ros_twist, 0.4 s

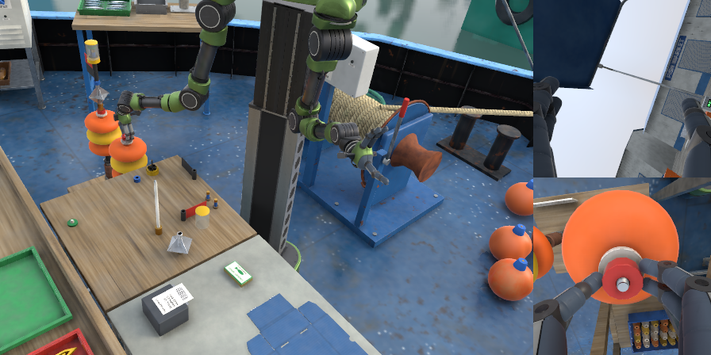R 102 -684 872, 0 3 -100, 46 89 3, 37, tips 0 -28 145, 12 26 147, -12 27 146. L 402 523 1431, 59 55 59, 43 40 -81, 126, tips 0 75 145, 12 -74 147, -12 -74 147. Base. Camera 1544 608 2178, -73 -28 -63, -43 90 10

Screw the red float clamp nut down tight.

right_twist: {linear: {x: 0.002, y: 0.000, z: 0.000}, angular: {x: 0.00, y: 0.00, z: 0.23}}
right_gripper: {position: 0.019}
right_thumb: {thumb_x: 0.000, thumb_y: 0.035, thumb_z: -0.012}
right_index: {index_x: 0.000, index_y: -0.028, index_z: -0.007}
right_middle: {middle_x: 0.000, middle_y: -0.027, middle_z: -0.007}
left_twist: {linear: {x: 0.000, y: 0.000, z: 0.000}, angular: {x: 0.00, y: 0.00, z: 0.00}}
left_gripper: {position: 0.126}
left_thumb: {thumb_x: 0.000, thumb_y: 0.000, thumb_z: 0.000}
left_index: {index_x: 0.000, index_y: 0.000, index_z: 0.000}
left_middle: {middle_x: 0.000, middle_y: 0.000, middle_z: 0.000}
cmd_vel: {linear: {x: 0.000, y: 0.000}, angular: {z: 0.000}}
